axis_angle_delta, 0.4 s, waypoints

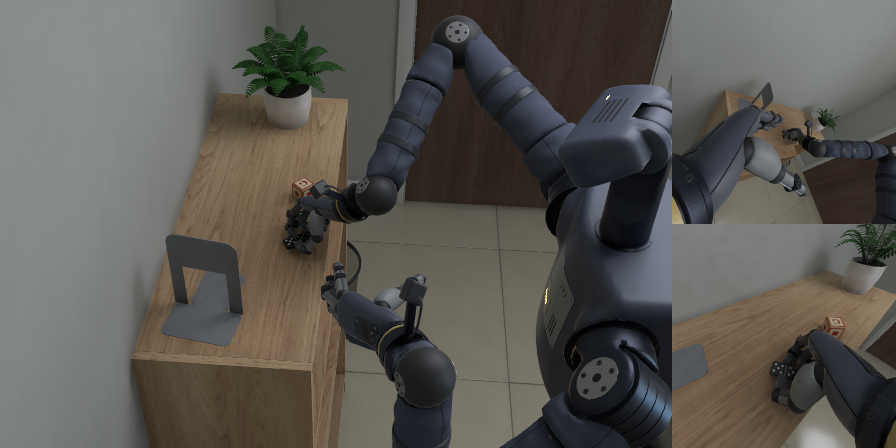R 563 -248 3, 46 27 -85, 50 -87 0, 10, tips 17 29 107, 18 64 108, 6 44 66, -10 42 59, -22 40 54. L 396 88 262, -19 -95 -23, -98 17 11, 96, tips 15 12 123, 21 -106 124, 4 -106 125, -13 -107 122, -28 -104 102. Camera 376 990 1150, 6 -75 -66, -100 -9 0

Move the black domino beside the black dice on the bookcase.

right position: 0.0 0.0 -0.6; gripper: 0.7; thumb: 0.0 0.1 -0.1; index: 0.1 -0.4 -0.1; middle: 0.0 0.0 0.0; ring: 0.0 0.1 0.0; little: 0.0 0.0 0.0
left position: 0.0 0.0 0.0
